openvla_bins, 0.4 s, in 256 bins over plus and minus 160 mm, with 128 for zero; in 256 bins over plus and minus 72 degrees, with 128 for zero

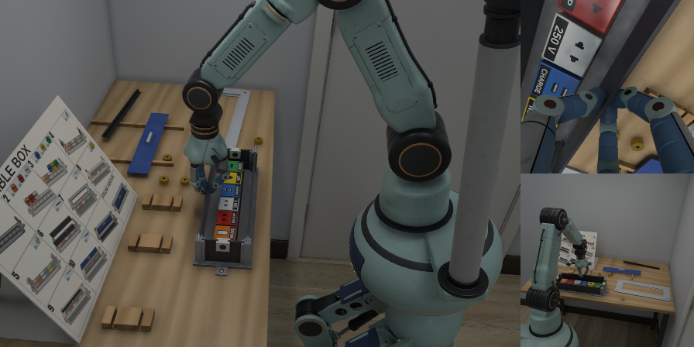R -123 32 1205, -4 80 60, -100 -6 2, 0, tips 0 -10 146, 6 4 145, -4 4 145. Base. Camera 1620, 6 -80 -59

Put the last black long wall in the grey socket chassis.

128 131 131 128 128 128 51 128 128 128 128 128 128 128 128 128 128 128 128
